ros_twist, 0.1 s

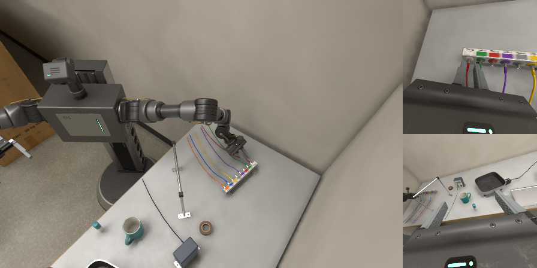R 467 -84 425, 50 78 -39, 83 -56 -5, 110. L 187 825 64, 45 65 -61, 67 -70 -26, 18. Base. Camera 873 583 1144, -62 0 -78, -1 100 0

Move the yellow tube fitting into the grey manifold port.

right_twist: {linear: {x: 0.000, y: 0.000, z: 0.000}, angular: {x: 0.00, y: 0.00, z: 0.00}}
right_gripper: {position: 0.110}
left_twist: {linear: {x: 0.085, y: -0.102, z: 0.016}, angular: {x: 0.00, y: 0.00, z: 0.00}}
left_gripper: {position: 0.018}
cmd_vel: {linear: {x: 0.000, y: 0.000}, angular: {z: 0.00}}
